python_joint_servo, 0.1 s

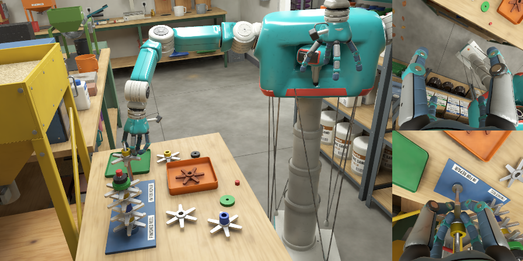R joints 47 90 -67 82 90 -61 1, 431 -627 1027, 14 -13 -98, 99 7 13, 16, tips 0 -14 121, 13 0 121, 0 15 122, -17 0 122. L joints 111 24 -68 75 -70 101 -13, 418 -17 1305, 0 0 -100, 0 -100 0, 126, tips 0 73 123, 73 0 123, 0 -73 123, -73 0 123. Torso joints 593. Base. Camera 1358 -209 1597, -87 -19 -46, -17 98 -8
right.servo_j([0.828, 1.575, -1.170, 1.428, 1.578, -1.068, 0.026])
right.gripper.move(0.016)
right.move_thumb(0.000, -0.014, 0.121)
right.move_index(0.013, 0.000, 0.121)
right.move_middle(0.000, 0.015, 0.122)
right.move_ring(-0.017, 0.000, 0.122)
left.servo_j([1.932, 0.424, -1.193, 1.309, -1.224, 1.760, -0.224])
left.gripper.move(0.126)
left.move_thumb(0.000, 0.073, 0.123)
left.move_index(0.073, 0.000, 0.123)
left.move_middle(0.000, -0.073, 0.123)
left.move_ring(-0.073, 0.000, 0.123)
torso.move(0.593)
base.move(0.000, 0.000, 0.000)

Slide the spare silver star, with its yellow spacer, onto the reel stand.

right.servo_j([0.778, 1.516, -1.185, 1.382, 1.548, -0.999, 0.031])
right.gripper.move(0.001)
right.move_thumb(-0.001, 0.001, 0.113)
right.move_index(-0.009, 0.003, 0.108)
right.move_middle(-0.003, -0.014, 0.101)
right.move_ring(0.013, 0.002, 0.100)
